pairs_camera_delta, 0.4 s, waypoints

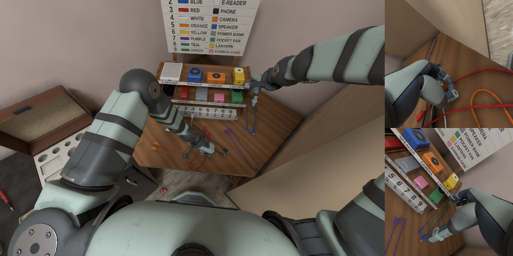R 233 -129 528, 0 52 85, 10 -85 52, 81, tips 13 -10 103, 18 89 104, 3 90 105, -11 90 102. L 74 141 701, 0 53 85, -99 -12 7, 0, tips 15 -31 91, 16 -42 92, 6 -37 54, -9 -35 48. Base. Head 5 58. Camera 1477, 0 -52 -85

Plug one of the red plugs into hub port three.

R: position x=+0 y=+0 z=+0 rotation rx=-0.1 ry=+0.0 rz=+0.0 | L: position x=-2 y=+40 z=-26 grip=+1 thumb thumb_x=+1 thumb_y=-10 thumb_z=-6 index index_x=+2 index_y=+10 index_z=-7 middle middle_x=+0 middle_y=-1 middle_z=-1 ring ring_x=+0 ring_y=-1 ring_z=-1 | base forward=+0 left=+0 turn_left=+0.0
